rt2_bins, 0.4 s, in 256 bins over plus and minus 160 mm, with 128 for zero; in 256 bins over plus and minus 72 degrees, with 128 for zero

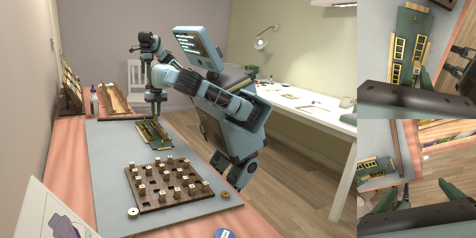R 365 -350 1257, 0 0 -100, 0 -100 0, 110. L 389 -66 1087, 0 0 -100, -100 0 0, 16. Base. Camera 761 1087 1509, -38 -86 -35, -92 39 4

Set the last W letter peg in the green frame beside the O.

0 128 128 128 128 128 128 0 128 129 112 128 128 128 254 128 128 128
